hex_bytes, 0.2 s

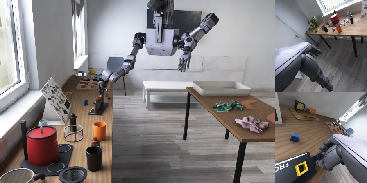R -304 621 2063, 2 100 4, -52 -3 85, 18, tips 13 29 124, 22 61 125, 5 62 125, -12 43 56, -28 40 51. L 350 337 1809, 0 100 0, 41 0 91, 96, tips 15 12 123, 26 -105 124, 5 -106 125, -16 -106 122, -40 -102 103. Base. Camera 743, 1 28 96, 100 -3 0

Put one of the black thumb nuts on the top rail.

7FD80A8008197E6942F78800800800800800800800800800800800800800800800800800800800800800000800800800800800800800800800800800800800800800800800800
